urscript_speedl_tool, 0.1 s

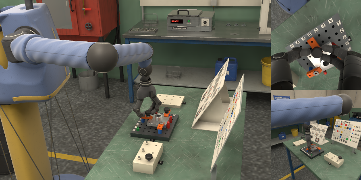R 13 869 1568, 0 100 0, 81 0 59, 30, tips 0 -27 159, 15 26 160, -15 25 160. Base. Camera 945, -3 42 91, 100 6 0

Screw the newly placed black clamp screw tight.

speedl(in_tool([-0.004, -0.001, 0.001, -0.06, -0.06, -1.78]), a=5)
rq_move(205)
set_thumb([0.000, 0.000, 0.000])
set_index([0.000, 0.000, 0.000])
set_middle([0.000, 0.000, 0.000])
set_base([0.000, 0.000, 0.00])
